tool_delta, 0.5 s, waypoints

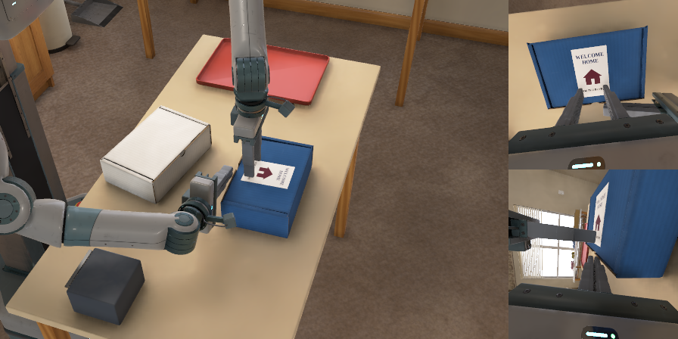R -75 1026 1039, 32 23 92, -8 97 -22, 3. L -13 1012 1054, 0 100 0, -27 0 -96, 47. Base. Camera 1106, -1 70 71, 100 1 0

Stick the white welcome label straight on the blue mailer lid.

R482447373464500500567 L486394432500499500523 B500500500
